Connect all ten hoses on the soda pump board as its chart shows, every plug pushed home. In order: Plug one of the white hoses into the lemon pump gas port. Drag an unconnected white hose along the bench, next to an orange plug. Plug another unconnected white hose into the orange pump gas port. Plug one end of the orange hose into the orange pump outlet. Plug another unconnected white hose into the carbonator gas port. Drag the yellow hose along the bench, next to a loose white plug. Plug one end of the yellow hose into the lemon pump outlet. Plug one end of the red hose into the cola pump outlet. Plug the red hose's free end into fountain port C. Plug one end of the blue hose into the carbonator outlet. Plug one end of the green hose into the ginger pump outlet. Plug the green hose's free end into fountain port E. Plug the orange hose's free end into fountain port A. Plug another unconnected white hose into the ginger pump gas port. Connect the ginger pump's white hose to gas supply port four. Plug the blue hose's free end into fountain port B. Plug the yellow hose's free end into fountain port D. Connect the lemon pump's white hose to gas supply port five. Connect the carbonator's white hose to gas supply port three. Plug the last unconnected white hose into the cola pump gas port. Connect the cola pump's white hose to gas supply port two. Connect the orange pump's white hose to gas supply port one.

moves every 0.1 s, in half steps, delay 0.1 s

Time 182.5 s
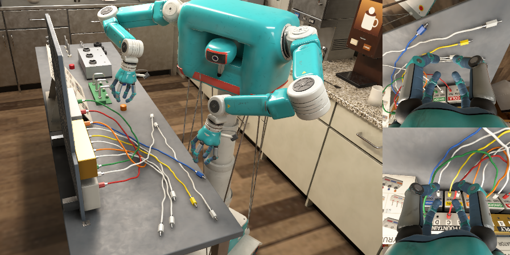C532 R437668577478597489471483406038t500475623i526500623m500526623r474500623e416607646 L518682498476597497577518438037t500525623i526500623m500475623r474500623e584600460

R500466500e508490508 L502466502e524512506
R502458502e508484508 L502458502e524508508
R502462502e508484506 L502462500e522510510
R502476500e508496506 L500476500e520520510
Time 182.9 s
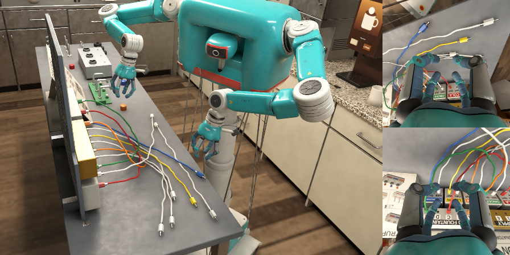C532 R437662577478597489471483406038t500475623i526500623m500526623r474500623e417605648 L519675499476597497577518438037t500525623i526500623m500475623r474500623e588602461

Re506504504 L500492500500500500500e514524508
R500498500 Le504514504
R500498502
hold
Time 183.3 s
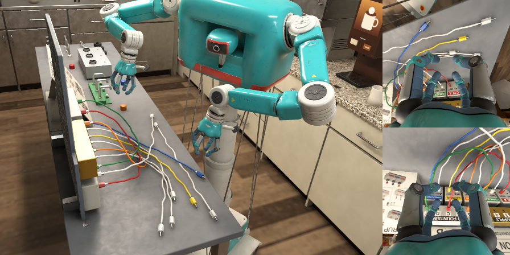C532 R437659577478597489471483406038t500475623i526500623m500526623r474500623e419605648 L519673498476597497577517438037t500525623i526500623m500475623r474500623e591605462

hold
B496500500
B483500500
B469500500
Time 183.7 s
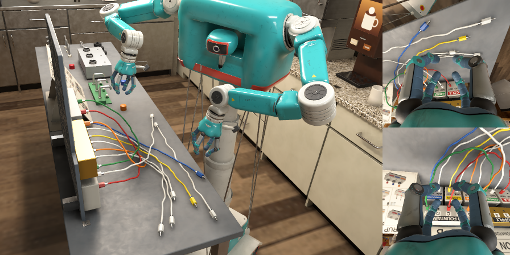C532 R437659577478597490471483406038t500475623i526500623m500526623r474500623e419604649 L519673499476597497577517438037t500525623i526500623m500475623r474500623e592605463

B460500500
B460500500
B468500500
B483500500
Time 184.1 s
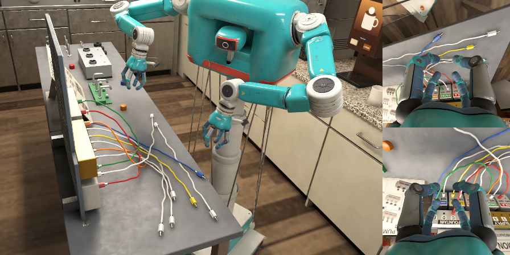C532 R448659590478597489471483406038t500475623i526500623m500526623r474500623e428604661 L529673512475597497577517438037t500525623i526500623m500475623r474500623e601605475

B494500497
B498500490
B499500480
L504494508 B500499470
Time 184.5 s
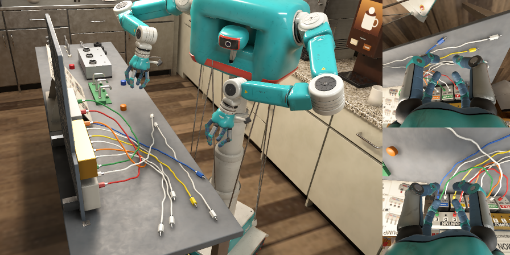C532 R449659593478597490470483406038t500475623i526500623m500526623r474500623e432604665 L530673514476597498576517438037t500525623i526500623m500475623r474500623e603605478

B501499462
R498500502 L498498500 B501498454
R496500500 B501497447
B501496440
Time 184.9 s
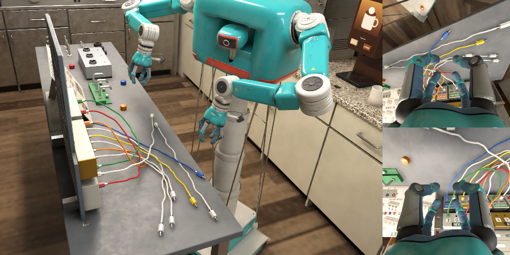C532 R450659605477597492461483410038t500475623i526500623m500526623r474500623e439604678 L522673518475597500570517430037t500525623i526500623m500475623r474500623e591605474

L502498502 B500494438
L500498502 B500492433
B500490427
B500489424
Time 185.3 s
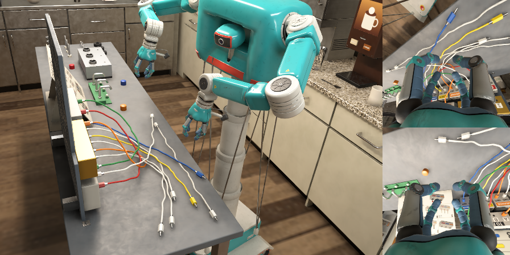C532 R454659624476597496444483419038t500475623i526500623m500526623r474500623e457604698 L508673525476597504555518418037t500525623i526500623m500475623r474500623e567605469

L500498500500502500500 B500487424
B499484425
R500498502 B498482426
B498479424
